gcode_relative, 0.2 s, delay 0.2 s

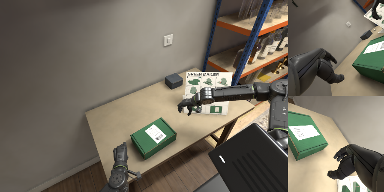R 514 -247 943, 0 0 -100, 90 43 0, 39, tips 12 13 105, 18 65 105, 3 65 105, -11 66 102, -23 68 92. L 482 165 945, 55 -25 -79, -72 33 -61, 25, tips 12 -14 104, 13 -65 105, 5 -37 62, -8 -34 56, -18 -33 50. Base. Camera 73 224 1672, 66 -31 -68, -49 -87 -8

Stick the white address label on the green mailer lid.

M2
